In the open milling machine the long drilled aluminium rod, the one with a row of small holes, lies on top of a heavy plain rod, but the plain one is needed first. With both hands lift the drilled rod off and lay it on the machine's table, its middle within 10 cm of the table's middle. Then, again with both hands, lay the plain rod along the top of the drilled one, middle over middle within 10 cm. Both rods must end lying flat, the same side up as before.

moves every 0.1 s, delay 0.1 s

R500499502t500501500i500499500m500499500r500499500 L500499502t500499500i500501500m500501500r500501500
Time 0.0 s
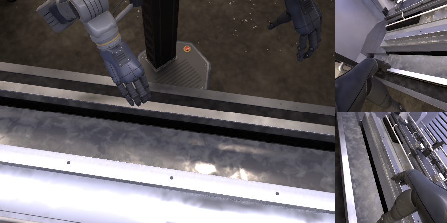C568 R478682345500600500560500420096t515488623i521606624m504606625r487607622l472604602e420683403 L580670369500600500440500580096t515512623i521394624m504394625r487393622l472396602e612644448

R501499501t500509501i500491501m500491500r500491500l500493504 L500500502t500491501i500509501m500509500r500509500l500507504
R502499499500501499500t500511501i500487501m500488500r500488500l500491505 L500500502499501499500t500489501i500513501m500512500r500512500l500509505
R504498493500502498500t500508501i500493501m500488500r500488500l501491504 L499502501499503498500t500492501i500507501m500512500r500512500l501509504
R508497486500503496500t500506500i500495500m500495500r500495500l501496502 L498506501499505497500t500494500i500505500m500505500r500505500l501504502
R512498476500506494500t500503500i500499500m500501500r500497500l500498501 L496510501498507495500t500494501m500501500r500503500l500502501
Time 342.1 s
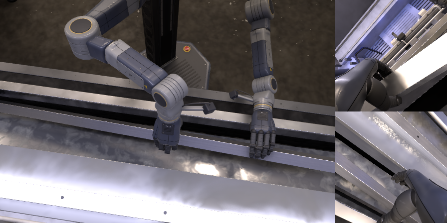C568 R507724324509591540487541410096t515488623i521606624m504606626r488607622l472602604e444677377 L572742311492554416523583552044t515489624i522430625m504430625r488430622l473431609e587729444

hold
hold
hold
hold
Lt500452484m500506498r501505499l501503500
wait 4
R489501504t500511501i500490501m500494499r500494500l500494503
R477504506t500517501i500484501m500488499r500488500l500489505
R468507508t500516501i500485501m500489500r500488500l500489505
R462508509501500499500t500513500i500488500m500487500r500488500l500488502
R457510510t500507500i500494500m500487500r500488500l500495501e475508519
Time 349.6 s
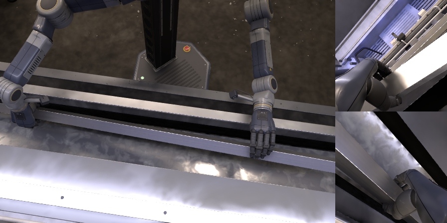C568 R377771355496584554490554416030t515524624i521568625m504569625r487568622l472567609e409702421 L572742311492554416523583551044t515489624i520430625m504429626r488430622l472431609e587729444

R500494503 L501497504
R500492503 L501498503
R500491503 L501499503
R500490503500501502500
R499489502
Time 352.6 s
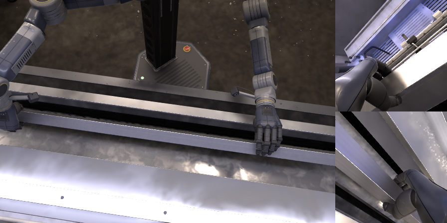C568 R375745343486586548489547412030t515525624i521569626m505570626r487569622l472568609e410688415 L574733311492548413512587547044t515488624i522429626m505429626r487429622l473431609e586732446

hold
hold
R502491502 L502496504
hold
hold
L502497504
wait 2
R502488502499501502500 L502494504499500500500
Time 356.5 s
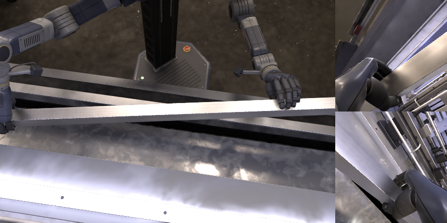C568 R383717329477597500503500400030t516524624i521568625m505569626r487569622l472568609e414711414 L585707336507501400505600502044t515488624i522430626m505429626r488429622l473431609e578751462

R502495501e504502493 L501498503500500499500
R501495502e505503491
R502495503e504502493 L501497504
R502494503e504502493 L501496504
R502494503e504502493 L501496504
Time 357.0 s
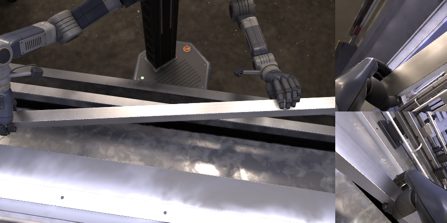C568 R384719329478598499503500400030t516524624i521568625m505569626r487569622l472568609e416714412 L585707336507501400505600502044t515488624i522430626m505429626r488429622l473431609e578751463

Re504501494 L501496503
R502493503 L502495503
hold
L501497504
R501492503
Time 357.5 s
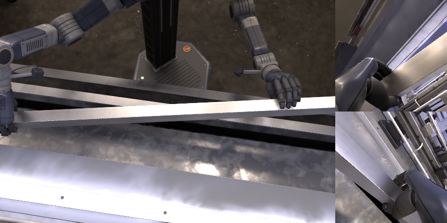C568 R384719329479598499503500400030t516524624i521568625m505569626r487569622l472568609e417715411 L585706336507501400506600502044t515488624i522430626m505429626r488429622l473431609e578751462

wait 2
R502493503e504500493
R502499503500500500500t503531489i500482494m500491496r500495499l500498500e506504492
R502500503t501511498i500494499m500497499r500498500l500499500
R501497503t500499500i500501500m500501500r500501500l500501500 Lt502453485i498519494r500506498
R501497503t500498500i499502500m500502500r500502500l500502500 L501494504
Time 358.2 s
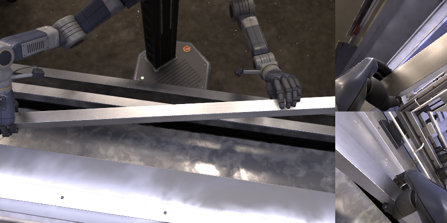C568 R384720328478598499504500400031t516522625i521569626m505569626r487569622l472568609e418717409 L585707336507502400505600502044t515489624i522430626m505429625r488430622l473431609e578751462

Rt500498499i499504500m500504500r500504500l500504500
Rt500497499i500504500m500504500r500505500l500505500
Rt499490500i500511500m500511500r500511500l500512500
Rm499509500l500512500
R501500503t499494500
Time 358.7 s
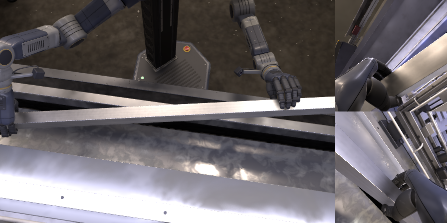C568 R384720328478598499503500400047t516515624i521577626m505577626r487578622l472578609e418717409 L585707336507502400506600503044t515489624i520430625m505430625r488430622l472431609e578751462

R503499504500500499500
R507498504
R517498503500500498500t500501500
R528497503499500496500
R538496504499500494500
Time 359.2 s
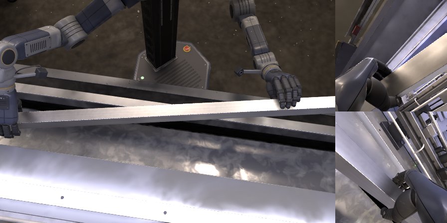C568 R390720329481598499503500400055t515512624i521581626m504581626r487582622l473584609e419719409 L585707336507502400506600503044t515489624i520430625m505430625r488430622l472431609e578751462

R544496506500500492500
R547496506500500492500
R548496504500500492500
R548496504500499492500e509507493
R548496504501499491500
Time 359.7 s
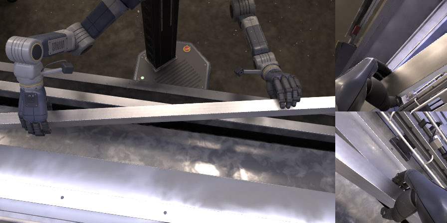C568 R415719330495600498503499400054t515512624i521581626m504581626r487582622l473584609e425726406 L585707336507502400506600503044t515489624i520430625m505430625r488430621l472431609e578751462

R547496504501500492500 Li500518495r500504499l499502500
R547496504500500493500
R548495504500500493500
R548496504501500493500
R548496504501500494500e507500491
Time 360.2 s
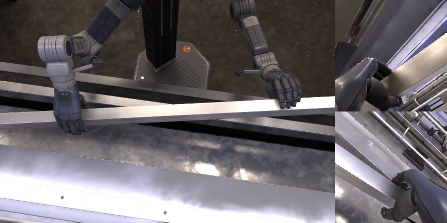C568 R443717331509600499503499400054t515512624i521581626m504581626r487582622l473584609e432730400 L585707336507502400506600503044t515489624i521430626m505430625r488430622l472431609e578751462

R548495504500500494500e497494497
R547495504500500493500e496493498
R547496504500499493500e498493496
R548496504499499493500e505497492
R548496504498500492500e512502488
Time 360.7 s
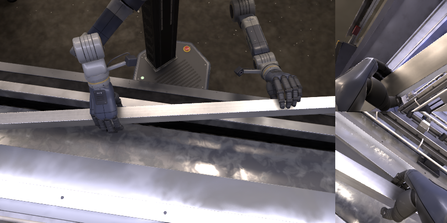C568 R470716332520598500504500400054t515512624i521581626m504581626r487582622l473584609e432727398 L585707336507502400506600503044t515489624i521430626m505430625r488430622l472431609e578751462

R548496504498500492500
R547496504499500492500
R547496504499500493500
R548496504498500494500
R548496505498500495500
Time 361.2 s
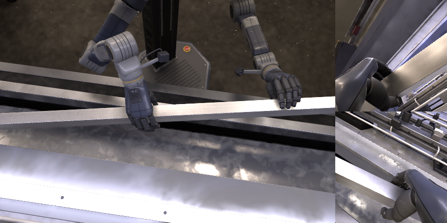C568 R497714333534594498503497400054t515512624i521581626m504581626r487582622l473584609e442729389 L585707336507502400506600503044t515489624i521430626m505430625r488430622l472431609e578751462

R546497505499500496500t500504500i500496499m500495499r500496499l500496500e519496485
R540496504t500505500i500495499m500494499r500495499l500495500
R532496504499500498500t500505500i500495500r500495500l500495500
R521498503t500504500i500496500m500495500r500495500l500495500
R510498503t500504500i500496500m500496500r500495500l500495500
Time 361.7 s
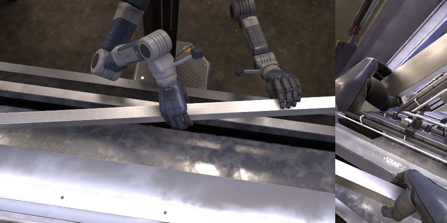C568 R519713334539592497503495400044t515517624i521577625m504576625r487577622l473579609e452727383 L585707336507502400506600503044t515489624i521430626m505430625r488430622l472431609e578751462

R503498503i500495500m500496500r500495500l500495500
Rt500504500m500496500r500495500l500495500
Rt500504500i500496500m500496500r500495500l500495500 Lm499506498r501504499l501502500
Rt500504500i500496500m500496500r500495500l500495500
Rt500499500i500496500m500501500r501500500l500495500
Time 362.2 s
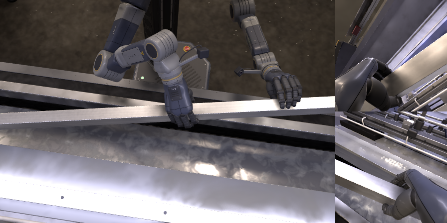C568 R521713334539592496503495400034t515521624i521571625m504570625r487570622l473571609e452727382 L585707336507502400506600503044t515489624i521430626m504430625r488430622l472431609e578751463

Rt500507499i500498500m500499500r500499500l500498500
Rt502524493i500490497m500494498r500496499
Rt504538486i500483495m500490497r500495499l500498500
Rt504540483i500480493m500489496r501494498
Rt504540483i499479493m500488496r501493498
hold
Rr500494498l500496499
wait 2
R499499502
R498499502
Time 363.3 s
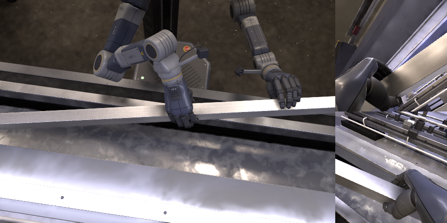C568 R521713334539592497504495400030t515524624i520569625m503569625r487569621l472569609e452727382 L585707336507502400506600503044t515489624i521430626m504430625r488430622l473431609e578751462

hold
Lm501506498l499503499
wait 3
R498497502 L500496503t500463492i499513497m500505499r500503500l500502500
L500497503t500487499i500505499m500502500r500501500l500501500
R498496502 Lt500501500i500499500m500499500r500499500l500499500
L500498503t500502500i500498500m500498500r500498500l500498500
R498494503 L500499503t499501500i500495500m500495500r500496500l500496500
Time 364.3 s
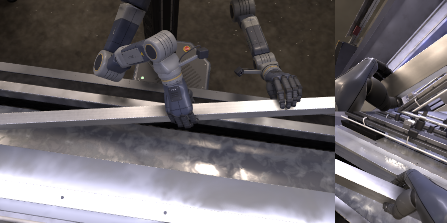C568 R521714334539592497504495400030t515524624i520569625m503569625r487569621l472569609e452727383 L586706336507501400505600502049t516494624i521431625m505430625r488430622l472431609e578751462

L500501503t499499500i500494500m500495500r500495500l500495500
R499492502m501488496l502497500 L500502503500501500500t499500500i500487500m500488500r500487500l500484500
L500502502499502500500t499506500i500480500m500481500r500481500l500481500
Lt498505500l500484499
L500502502500501500500t499503500r499490500l501493499
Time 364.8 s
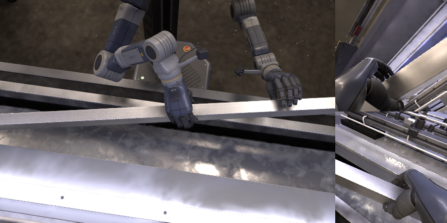C568 R521714334539592497504496400030t515524624i520569625m503569625r487569621l473569609e452727383 L586706336505500400505600500073t515501624i521412626m504413626r488413622l472411609e579751462

Rl500498500 L499501503500502500500t500498500i500498500l500496499
R499492503 L500500503501501500500t500497500
L501499503503500500500t500497500
L500498503508499500500
L500497503513499501500
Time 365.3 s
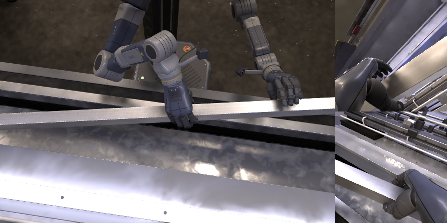C568 R521714334539592497503495400030t514524624i520569625m503569625r487569621l472569609e452727382 L586707336504504400505600504078t515500624i521407626m504407625r487407622l473407608e580751463

L499497503516499501500
L500497502517498500500
L500496502517498500500
L500497503517498500500
L500497503518498500500
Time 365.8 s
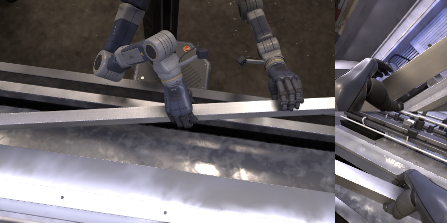C568 R521714334539592497503495400030t514524624i520569625m503569625r487569621l472569609e452727382 L585707336507535406504594535077t515500624i521407626m504407625r487407622l473407608e591747463

L500497502518498500500
L500497502517498500500
L500497502517498499500
L499497502518498499500
L499497502518497499500
